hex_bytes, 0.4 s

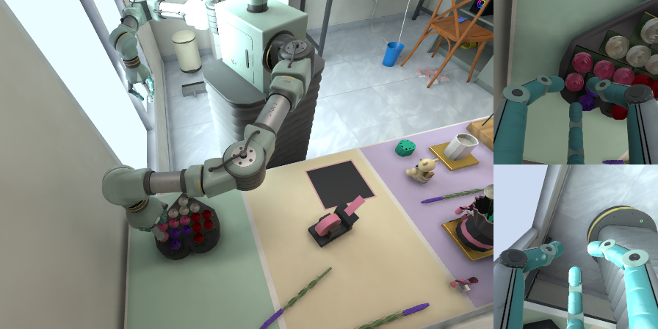R -467 642 899, 0 100 0, 99 0 16, 34, tips 0 -25 147, 22 13 146, -22 12 146. L -309 690 316, -1 100 1, 42 -1 91, 34, tips 0 25 146, 22 -12 146, -21 -12 146. Base. Camera 791, -5 78 62, 100 6 0

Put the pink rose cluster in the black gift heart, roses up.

800800800800800800C1C800800800800800800800800800AA9ADC5E780A8046DFC31800800800800800800800800800800800800
